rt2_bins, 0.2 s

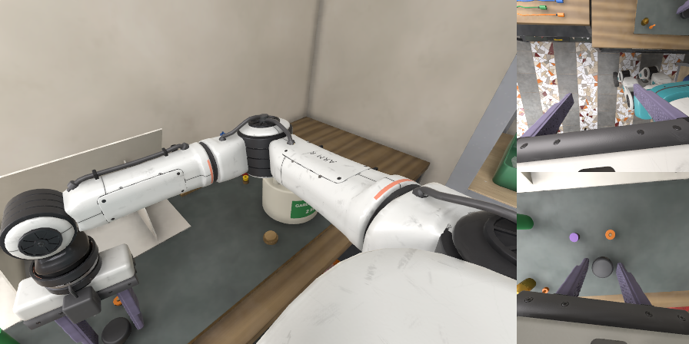R 437 -71 39, 0 0 -100, -38 -92 0, 59. L 230 340 371, 0 0 -100, 0 -100 0, 128. Base. Head -51 35. Camera 125 -69 505, 51 -64 -57, -78 -62 0

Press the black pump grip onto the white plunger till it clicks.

0 128 128 126 128 128 128 137 128 128 128 128 128 128 0 128 128 128 128 128
